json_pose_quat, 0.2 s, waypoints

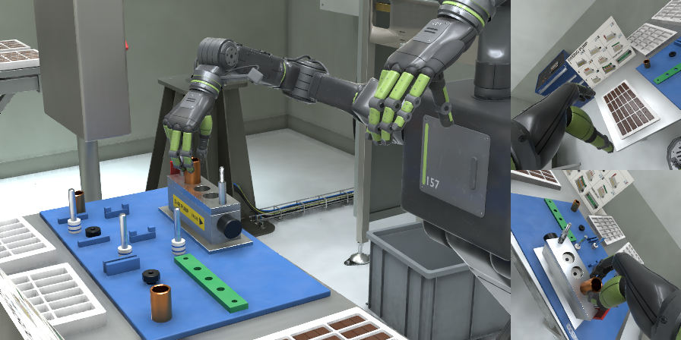R 409 -389 131, 3 -2 -100, 88 48 1, 24, tips 15 27 124, 24 65 125, 6 67 125, -10 43 56, -22 41 51. L 371 208 343, 0 0 -100, -100 0 0, 96, tips 15 12 123, 21 -106 124, 4 -106 125, -13 -107 122, -28 -104 102. Base. Camera 1031 991 625, -46 -83 -32, -87 49 -1
{"right": {"position": [0.409, -0.389, 0.131], "rotation": [0.017, 0.511, 0.860, -0.004], "gripper": 0.024, "thumb": [0.015, 0.027, 0.124], "index": [0.024, 0.065, 0.125], "middle": [0.006, 0.067, 0.125], "ring": [-0.010, 0.043, 0.056], "little": [-0.022, 0.041, 0.051]}, "left": {"position": [0.371, 0.208, 0.343], "rotation": [0.000, 0.708, -0.707, 0.000], "gripper": 0.096, "thumb": [0.015, 0.012, 0.123], "index": [0.021, -0.106, 0.124], "middle": [0.004, -0.106, 0.125], "ring": [-0.013, -0.107, 0.122], "little": [-0.028, -0.104, 0.102]}, "base": [0.000, 0.000, 0.000]}

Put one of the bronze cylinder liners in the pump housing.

{"right": {"position": [0.409, -0.389, 0.123], "gripper": 0.009, "thumb": [0.016, 0.039, 0.121], "index": [0.023, 0.060, 0.124], "middle": [0.006, 0.060, 0.123], "little": [-0.021, 0.040, 0.052]}, "left": {"rotation": [0.001, 0.708, -0.707, 0.000]}, "base": [0.000, 0.001, 0.000]}
